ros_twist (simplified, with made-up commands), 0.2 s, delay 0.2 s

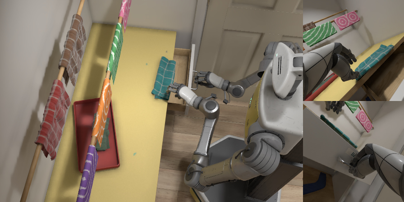R 380 -344 667, 75 -13 -64, 63 -10 77, 3, tips 17 41 133, 25 57 135, 7 63 136, -11 64 131. L 480 -152 825, 63 -23 -74, -70 26 -67, 34, tips 14 -26 134, 25 -76 135, 7 -76 135, -11 -76 131. Base. Camera 349 765 2441, 13 -46 -88, -96 -27 0

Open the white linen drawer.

right_twist: {linear: {x: -0.112, y: -0.016, z: 0.000}, angular: {x: 0.00, y: 0.00, z: 0.00}}
right_gripper: {position: 0.000}
right_thumb: {thumb_x: -0.005, thumb_y: 0.000, thumb_z: 0.000}
right_index: {index_x: 0.000, index_y: 0.000, index_z: 0.000}
right_middle: {middle_x: 0.000, middle_y: 0.000, middle_z: 0.000}
right_ring: {ring_x: 0.004, ring_y: -0.006, ring_z: -0.003}
left_twist: {linear: {x: 0.000, y: 0.000, z: 0.000}, angular: {x: 0.00, y: 0.00, z: 0.00}}
left_gripper: {position: 0.034}
left_thumb: {thumb_x: 0.000, thumb_y: 0.000, thumb_z: 0.000}
left_index: {index_x: 0.000, index_y: 0.000, index_z: 0.000}
left_middle: {middle_x: 0.000, middle_y: 0.000, middle_z: 0.000}
left_ring: {ring_x: 0.000, ring_y: 0.000, ring_z: 0.000}
cmd_vel: {linear: {x: 0.000, y: 0.000}, angular: {z: 0.00}}
